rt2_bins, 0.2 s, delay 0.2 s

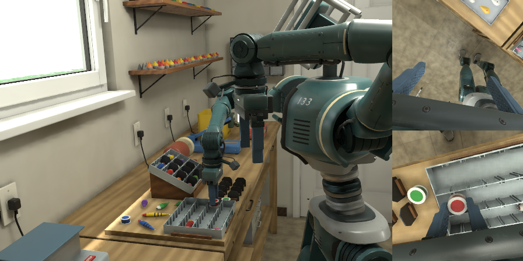R 340 -220 64, 0 0 -100, 36 93 0, 31. L 314 274 375, 0 0 -100, 0 -100 0, 110. Base. Camera 489 1078 603, -7 -97 -22, -100 9 -5

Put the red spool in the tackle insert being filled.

0 128 127 124 128 128 128 253 128 128 128 128 128 128 0 128 128 128
